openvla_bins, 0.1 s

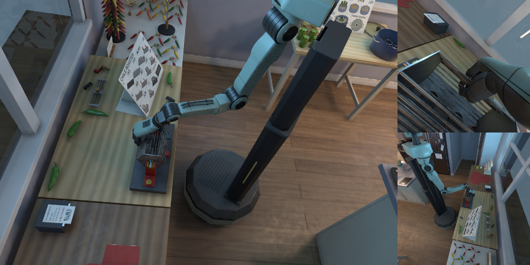R -275 51 1413, -15 55 82, -98 0 -18, 0, tips 21 53 145, 28 69 149, 5 64 150, -16 66 145. Base. Camera 1352, 15 -56 -81

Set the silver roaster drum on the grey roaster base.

128 129 129 128 128 128 0 128 128 128 128 130 130 128 128 128 128 128 128 128 128 128
